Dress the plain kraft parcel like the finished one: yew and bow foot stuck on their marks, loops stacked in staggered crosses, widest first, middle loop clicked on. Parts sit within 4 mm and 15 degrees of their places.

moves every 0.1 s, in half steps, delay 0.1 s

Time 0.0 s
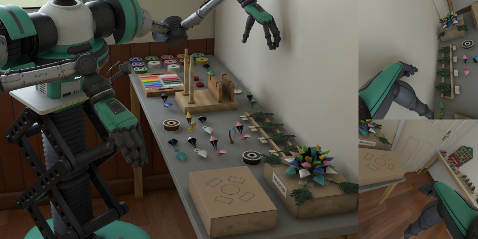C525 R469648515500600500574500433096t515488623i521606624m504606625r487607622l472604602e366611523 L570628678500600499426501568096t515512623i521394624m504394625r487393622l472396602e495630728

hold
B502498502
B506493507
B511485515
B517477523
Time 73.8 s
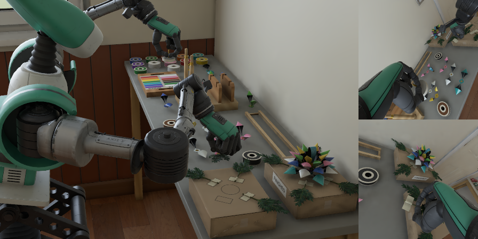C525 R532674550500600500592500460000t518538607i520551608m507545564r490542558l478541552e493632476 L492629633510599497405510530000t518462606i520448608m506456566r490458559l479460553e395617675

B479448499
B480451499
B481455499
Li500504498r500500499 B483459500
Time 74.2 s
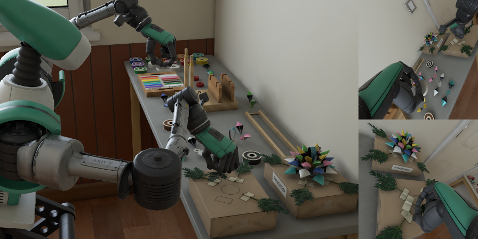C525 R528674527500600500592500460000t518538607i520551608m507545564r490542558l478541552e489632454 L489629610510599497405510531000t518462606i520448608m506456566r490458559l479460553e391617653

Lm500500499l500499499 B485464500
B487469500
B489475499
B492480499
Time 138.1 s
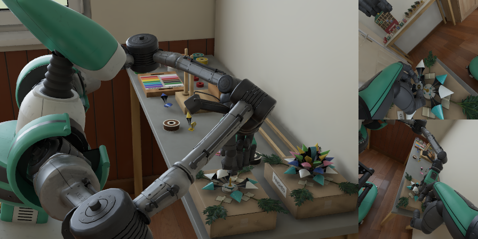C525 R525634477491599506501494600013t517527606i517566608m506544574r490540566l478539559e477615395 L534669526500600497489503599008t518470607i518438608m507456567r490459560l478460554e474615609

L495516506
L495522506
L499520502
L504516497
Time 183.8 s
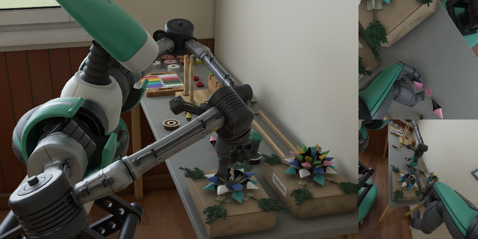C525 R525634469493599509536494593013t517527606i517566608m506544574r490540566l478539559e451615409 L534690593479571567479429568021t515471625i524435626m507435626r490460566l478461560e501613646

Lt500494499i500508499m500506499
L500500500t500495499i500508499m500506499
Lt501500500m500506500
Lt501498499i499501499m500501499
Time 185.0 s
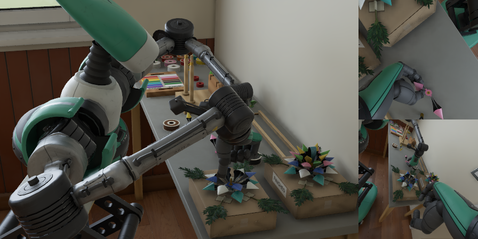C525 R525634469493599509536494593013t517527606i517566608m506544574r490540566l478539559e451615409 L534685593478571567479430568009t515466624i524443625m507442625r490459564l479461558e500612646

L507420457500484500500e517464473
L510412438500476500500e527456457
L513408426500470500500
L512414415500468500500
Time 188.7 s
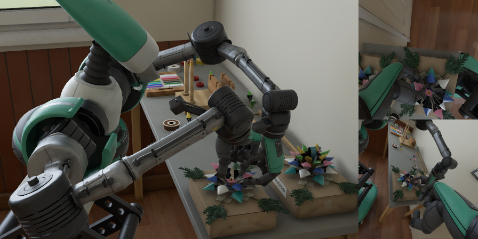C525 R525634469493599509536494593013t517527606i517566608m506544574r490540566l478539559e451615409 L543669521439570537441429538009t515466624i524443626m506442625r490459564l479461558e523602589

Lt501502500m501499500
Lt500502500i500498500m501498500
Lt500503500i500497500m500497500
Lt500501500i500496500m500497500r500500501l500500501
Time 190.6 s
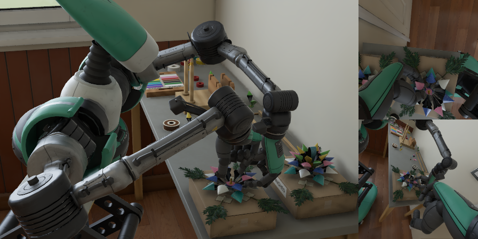C525 R525634469493599509536494593013t517527606i517566608m506544574r490540566l478539559e451615409 L543668521439570537441429538017t515469624i524437625m507438625r490459566l478461559e523602589

hold
hold
hold
hold
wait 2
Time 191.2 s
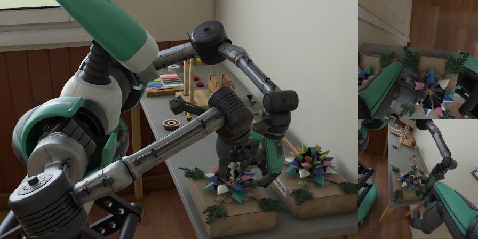C525 R525634469493599509536494593013t517527606i517566608m506544574r490540566l478539559e451615409 L543668521439570537441429538017t515469624i524437625m507438625r490459566l478461559e523602589

hold
hold
hold
hold
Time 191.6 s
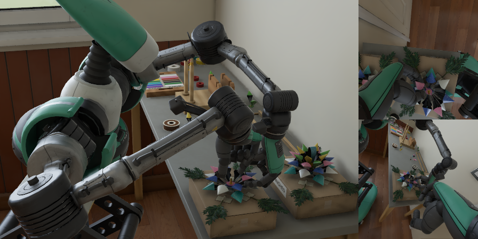C525 R525634469493599509536494593013t517527606i517566608m506544574r490540566l478539559e451615409 L543668521439570537441429538017t515469624i524437625m507438625r490459566l478461559e523602589

hold
hold
hold
hold
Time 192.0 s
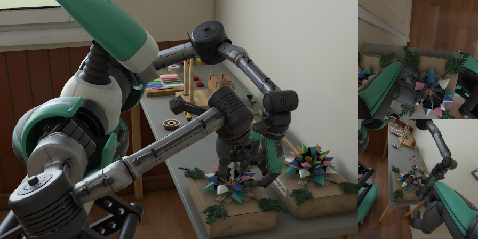C525 R525634469493599509536494593013t517527606i517566608m506544574r490540566l478539559e451615409 L543668521439570537441429538017t515469624i524437625m507438625r490459566l478461559e523602589

hold
hold
hold
hold
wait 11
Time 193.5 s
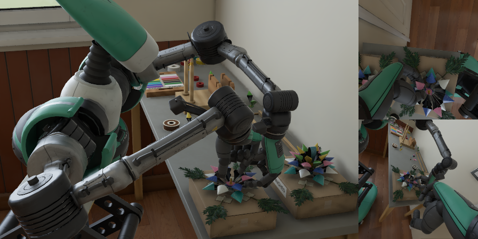C525 R525634469493599509536494593013t517527606i517566608m506544574r490540566l478539559e451615409 L543668521439570537441429538017t515469624i524437625m507438625r490459566l478461559e523602589

L500498500
L509496495
L519492489
L529488481
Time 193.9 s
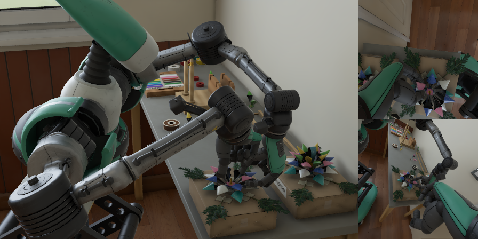C525 R525634469493599509536494593013t517527606i517566608m506544574r490540566l478539559e451615409 L545668520439570537441429538017t515469624i524437625m507438625r490459566l478461559e523602587

L535484477t500502500i500498500m500497500
L544478488500502500500
L543472507500504500500
L531468550500514500500e500484524
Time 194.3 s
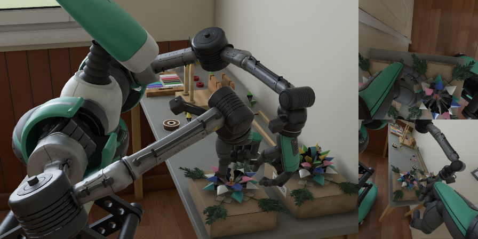C525 R525634469493599509536494593013t517527606i517566608m506544574r490540566l478539559e451615409 L554663518440570538441429539021t515471624i524436625m507435625r490459566l478461559e523604581

L516466592500526500500e497474567
L508468619500530500500e491472598
L505474624500528500500e488478600
L503484623500528500500e483488601
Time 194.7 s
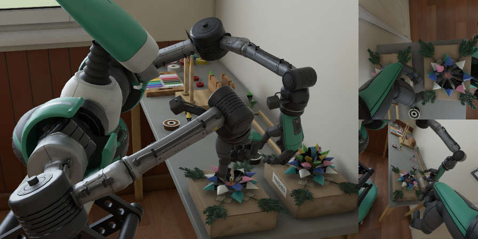C525 R525634469493599509536494593013t517527606i517566608m506544574r490540566l478539559e451615409 L556658540448570548450429549021t515471624i524435625m507435625r490459566l478461559e522599598

L503486623501528498500e476488597
L502498625501528498500e473498594
L502498625500528500500e468502591
L502512625502528501500
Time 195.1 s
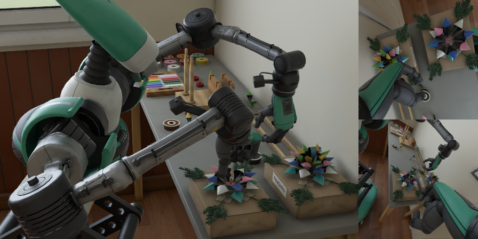C525 R525634469493599509536494593013t517527606i517566608m506544574r490540566l478539559e451615409 L557656567459571558460430559021t515471624i524435625m507435625r490459566l478461559e516598618

L501524623503528499500
L502540616501528498500
L502554612500528500500e462532571
L501566605502530501500e463528560
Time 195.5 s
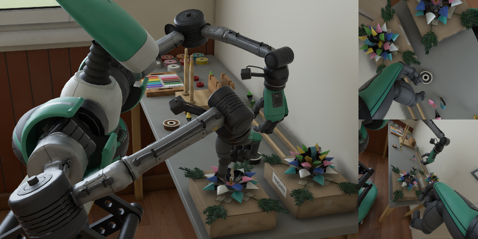C525 R525634469493599509536494593013t517527606i517566608m506544574r490540566l478539559e451615409 L558664592472571565473430566021t515471624i524435625m507435625r490459566l478461559e508604635

L500568598502530501500
L500564584500524500500
L497558572500514500500
L498542550501506498500
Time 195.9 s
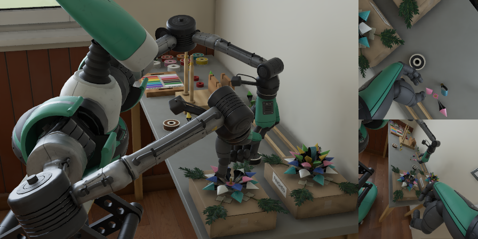C525 R525634469493599509536494593013t517527606i517566608m506544574r490540566l478539559e451615409 L558678610483571569484429569021t515471624i524435625m507435625r490459566l478461559e501611645

L496528531
L498512514
hold
hold
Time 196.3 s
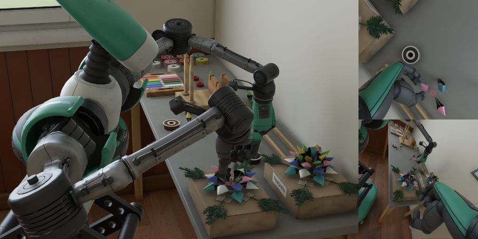C525 R525634469493599509536494593013t517527606i517566608m506544574r490540566l478539559e451615409 L558682614484571569484429569021t515471624i524435625m507435625r490459566l478461559e499613647

L499512506
L500526513500502500500
L499528517
L496522518
L494516517
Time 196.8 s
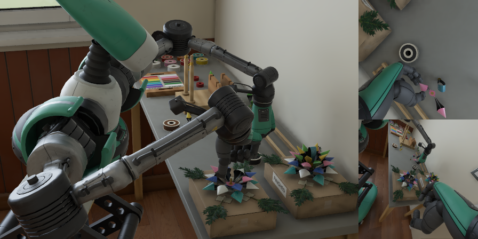C525 R525634469493599509536494593013t517527606i517566608m506544574r490540566l478539559e451615409 L558686617485571569485429569021t515471624i524435625m507435625r490459566l478461559e499615648

L495514515e491514509
L498512513e495514506
L498510508
L500502504
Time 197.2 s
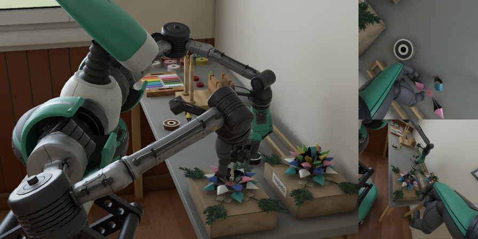C525 R525634469493599509536494593013t517527606i517566608m506544574r490540566l478539559e451615409 L557689620485571569485429569021t515471624i524435625m507435625r490459566l478461559e497617649

hold
hold
Lt500496500i500503500m500502500
Lt500494500i500505500m500505500
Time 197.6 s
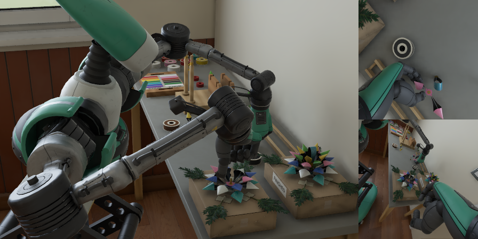C525 R525634469493599509536494593013t517527606i517566608m506544574r490540566l478539559e451615409 L557690620485571569485429569020t515470625i524436625m507435625r490459566l478461559e497617650

Li500505500
Lt500495500i500506500m500505500
Lt500495500i500506500m500505500
Lt500500499i500504500m500505500
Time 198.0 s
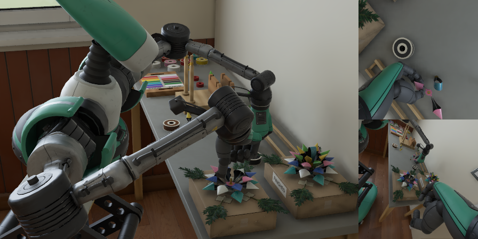C525 R525634469493599509536494593013t517527606i517566608m506544574r490540566l478539559e451615409 L557690620485571569485429569009t515466625i524442626m507441626r490459566l478461559e497617649

Lt501497499i499502499m499501499
Lr500500499l501500499
Lr500500498
Lt500496499l500500498
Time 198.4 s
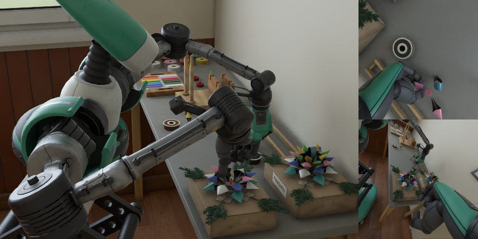C525 R525634469493599509536494593013t517527606i517566608m506544574r490540566l478539559e451615409 L557690620485571569485429569009t515466625i523442626m506441625r490459565l479461559e497617649

hold
hold
L500478500
L499456497500496500500
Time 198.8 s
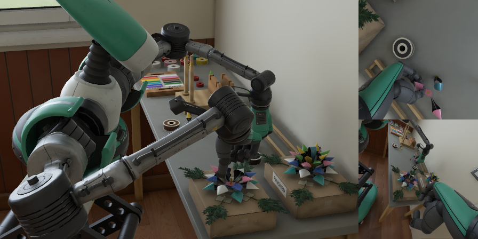C525 R525634469493599509536494593013t517527606i517566608m506544574r490540566l478539559e451615409 L557688620485571569485429569009t514465625i523442626m506441625r490459564l478461557e497617650

L497436488500482500500
L496426476500464500500
L497416461500446500500
L494414446500434500500e518464475
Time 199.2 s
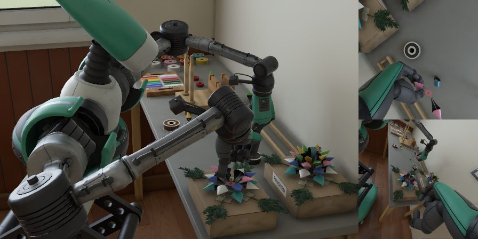C525 R525634469493599509536494593013t517527606i517566608m506544574r490540566l478539559e451615409 L556673615470571564469430564009t514465625i523442626m506441625r490459564l478461557e498614648

L492430434500430500500e523462471
L489450426500430500500
L488468423500428500500
L486482422500426500500
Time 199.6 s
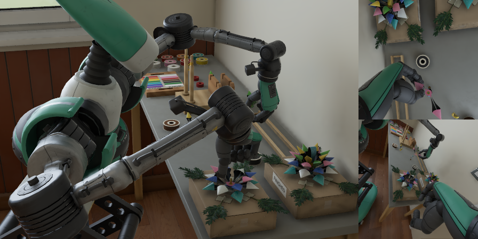C525 R525634469493599509536494593013t517527606i517566608m506544574r490540566l478539559e451615409 L553662600443571541442430541009t514465625i523442626m506441625r490459564l478461557e502607643

L483490414500426500500
L478492406500426500500e515484478
L478492401498426499500e510476478
L476492402498426499500
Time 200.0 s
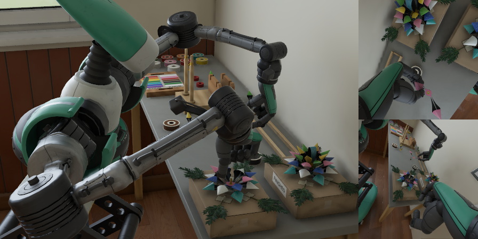C525 R525634469493599509536494593013t517527606i517566608m506544574r490540566l478539559e451615409 L548660579430571506429429506009t514465625i523442626m506441625r490459564l478461557e505604638

L476492402500424500500
L475492404500424500500
L477492414498424499500
L477492423498426499500e501476483
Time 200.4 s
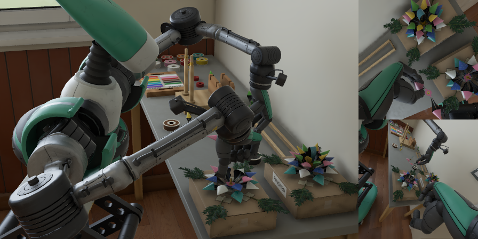C525 R525634469493599509536494593013t517527606i517566608m506544574r490540566l478539559e451615409 L544658558437571469436430469009t514465625i523442626m506441625r490459564l478461557e507601634

L478488421500434500500e507470472
L477488414500444500500e512468461
L479494419498450499500e513472459
L481504433498456499500
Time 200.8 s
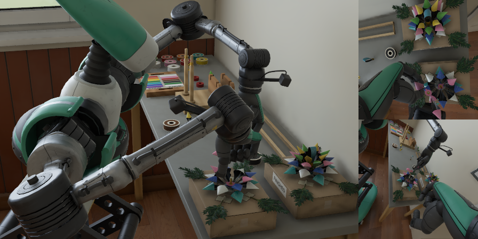C525 R525634469493599509536494593013t517527606i517566608m506544574r490540566l478539559e451615409 L540657540455571446455430445009t514465625i523442626m506441625r490459564l478461557e509594627

L489514462500472500500
L495524487
L500518500
hold
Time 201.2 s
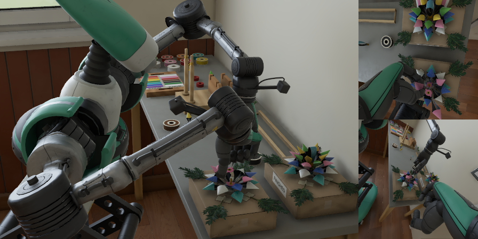C525 R525634469493599509536494593013t517527606i517566608m506544574r490540566l478539559e451615409 L539660535462571441462430440009t514465625i523442626m506441625r490459564l478461557e511594624

hold
hold
L508510502
L516518503
L513522502
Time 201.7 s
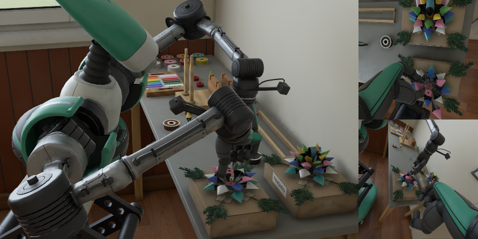C525 R525634469493599509536494593013t517527606i517566608m506544574r490540566l478539559e451615409 L540662535462571441462430440009t514465625i523442626m506441625r490459564l478461557e512595624

L503518499
L496512498
L494508499
L496506500
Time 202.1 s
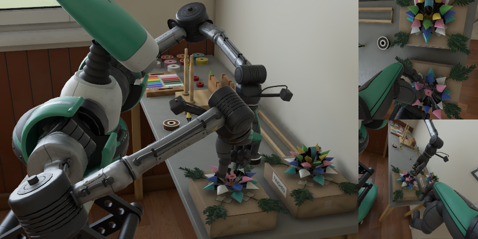C525 R525634469493599509536494593013t517527606i517566608m506544574r490540566l478539559e451615409 L541665535462571441462430440009t514465625i523442626m506441625r490459564l478461557e512596624

L496504498
L498506499
L498508499
hold
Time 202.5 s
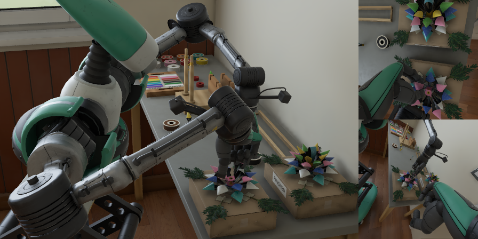C525 R525634469493599509536494593013t517527606i517566608m506544574r490540566l478539559e451615409 L540667535462571441462430440009t514465625i523442626m506441625r490459564l478461557e513597623

hold
hold
L498502504498494504500
L499504506499488506500t500498499
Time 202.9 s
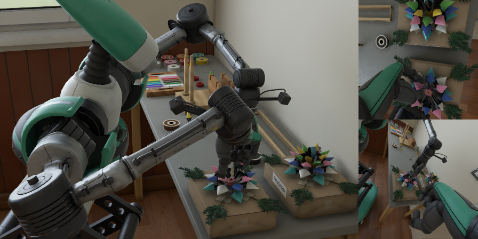C525 R525634469493599509536494593013t517527606i517566608m506544574r490540566l478539559e451615409 L540667535463571440463429440009t514465625i523442626m506441625r490459564l478461557e512597624

L499504506t500499500i500501500m501500500
Lt500501500i500499500m500499500
Lt500501500i500498500m500498500
Lt500502500i500498500m499498500
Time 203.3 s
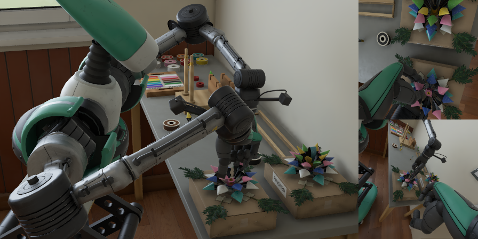C525 R525634469493599509536494593013t517527606i517566608m506544574r490540566l478539559e451615409 L540668536464570438467428438011t514467625i524441626m506440625r490459564l478461557e512597624

Lt500503500i500497500m500497500
Li500496500r500500501l500500501
Lt501501500i500497500m500499500r500500502
Ll500500502
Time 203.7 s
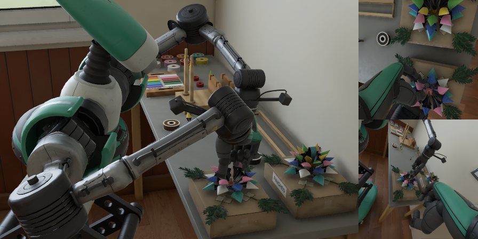C525 R525634469493599509536494593013t517527606i517566608m506544574r490540566l478539559e451615409 L540668536463570438467428438017t514469625i524437626m506437625r490460565l478461558e512597624

Ll501500501
Ll501500501
hold
hold
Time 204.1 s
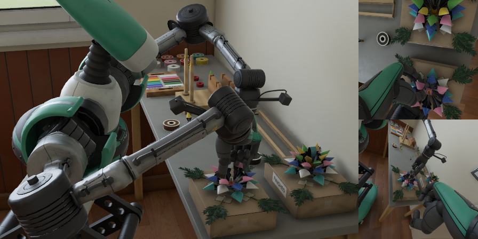C525 R525634469493599509536494593013t517527606i517566608m506544574r490540566l478539559e451615409 L540668536463570438467428438017t515469625i524437626m506437625r490459566l479461559e512597624

hold
hold
hold
L505496509e495494502
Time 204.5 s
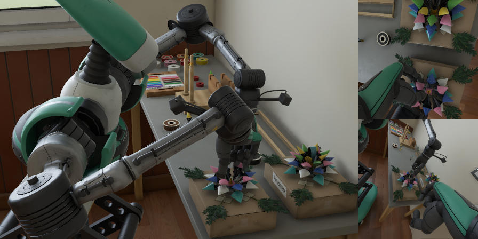C525 R525634469493599509536494593013t517527606i517566608m506544574r490540566l478539559e451615409 L540668536463570438467428438017t515469625i524437626m506437625r490459566l479461559e512597624

L510492520
L518486531
L525482541
L528482553
